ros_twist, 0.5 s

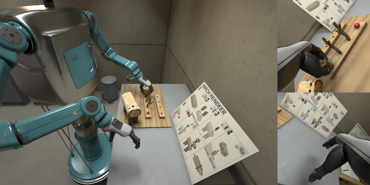R 420 -260 959, 2 0 -100, 100 2 2, 96, tips 15 -11 123, 23 100 126, 6 104 125. L 430 231 863, 4 0 -100, -100 8 -4, 20, tips 15 -30 124, 24 -65 125, 6 -65 124. Base. Camera 550 -574 1460, -17 79 -59, 97 22 1

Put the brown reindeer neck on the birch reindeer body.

right_twist: {linear: {x: 0.000, y: 0.000, z: 0.000}, angular: {x: 0.00, y: 0.00, z: 0.00}}
right_gripper: {position: 0.096}
right_thumb: {thumb_x: 0.000, thumb_y: 0.000, thumb_z: 0.000}
right_index: {index_x: 0.000, index_y: 0.000, index_z: 0.000}
right_middle: {middle_x: 0.000, middle_y: 0.000, middle_z: 0.000}
left_twist: {linear: {x: 0.000, y: 0.000, z: 0.024}, angular: {x: 0.00, y: 0.00, z: 0.00}}
left_gripper: {position: 0.003}
left_thumb: {thumb_x: 0.001, thumb_y: -0.007, thumb_z: -0.002}
left_index: {index_x: -0.002, index_y: 0.005, index_z: 0.000}
left_middle: {middle_x: 0.000, middle_y: 0.004, middle_z: -0.001}
cmd_vel: {linear: {x: 0.000, y: 0.000}, angular: {z: 0.000}}
